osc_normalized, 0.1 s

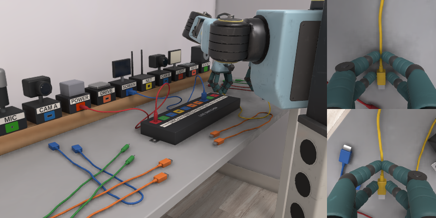R 416 -52 60, 0 0 -100, 4 100 0, 0, tips 19 -5 131, 19 6 131, -19 13 131, -19 -11 131. L 581 36 17, 0 0 -100, -10 100 0, 0, tips 18 7 133, 19 -9 133, -19 -16 131, -19 16 131. Base. Camera -653 553 369, 93 -20 -32, -21 -98 0

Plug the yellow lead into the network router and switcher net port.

[0.000, 0.000, 0.000, 0.000, 0.000, 0.000, 1.00, 0.000, 0.000, 0.000, 0.000, 0.000, 0.000, 0.000, 0.000, 0.000, 0.000, 0.000, 0.000, 0.000, 0.000, 0.000, 0.000, 0.000, 0.000, 1.00, 0.000, -0.069, -0.063, 0.000, 0.100, -0.106, 0.000, 0.105, -0.092, 0.000, -0.107, -0.093, 0.000, 0.000, 0.000]
